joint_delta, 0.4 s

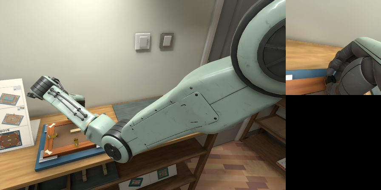R joints -28 33 75 -36 -96 68, 694 198 69, 0 0 -100, 67 -75 0, 13, tips 16 40 147, 31 71 149, 7 72 149, -13 52 67. Torso joints 698. Base. Camera 6 258 588, 71 -48 -52, -53 -85 5

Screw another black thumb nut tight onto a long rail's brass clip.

R492559396480427675487t510524491i498490496m499487494r500500500 B500500500
